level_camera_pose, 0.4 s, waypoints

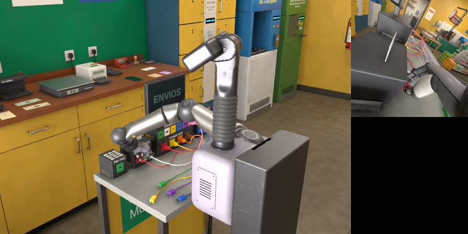R -153 713 1352, -8 93 35, 93 -6 37, 6, tips 6 32 103, 20 49 106, 4 52 106, -9 36 47. Base. Camera 1617, 0 36 93, 100 1 0
R462678588492593535593494537006t500500500i500500500m500500500r500500500 B500500500

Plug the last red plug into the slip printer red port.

R464679587479591537583497556000t508515494i498488496m500488495 B500500501
